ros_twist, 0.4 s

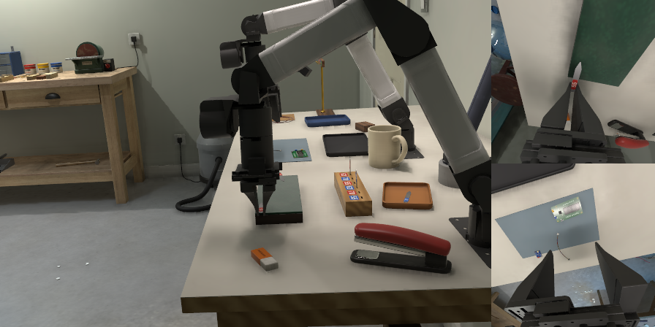R 398 -296 916, -5 3 -100, 6 100 2, 75. L 437 207 836, 1 10 -99, -100 -1 -1, 8. Camera 391 1105 1184, 7 -96 -27, -100 -6 -7

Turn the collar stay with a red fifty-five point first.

right_twist: {linear: {x: 0.000, y: 0.000, z: 0.000}, angular: {x: 0.00, y: 0.00, z: 0.00}}
right_gripper: {position: 0.075}
left_twist: {linear: {x: -0.005, y: -0.001, z: -0.023}, angular: {x: 0.01, y: 0.02, z: -0.02}}
left_gripper: {position: 0.023}
